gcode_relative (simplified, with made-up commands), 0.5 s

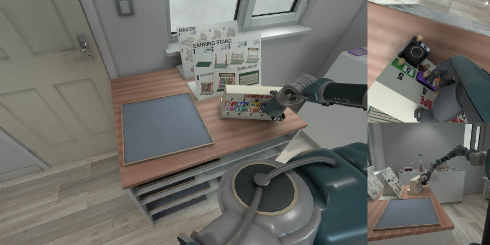R 163 -734 952, 55 -76 -36, -21 29 -93, 37, tips 15 11 125, 15 81 126, 6 44 75, -10 40 66, -22 39 60. Base. Head -50 48. Camera 99 -63 1421, 43 -51 -74, -77 -64 0

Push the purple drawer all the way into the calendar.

G91 G1 X1.9 Y-2.4 Z-0.7 A-5.6 B-4.4 C0.0 S20.1
M100 (thumb) 1.3 -0.1 -0.7
M100 (index) -0.2 2.2 -0.3
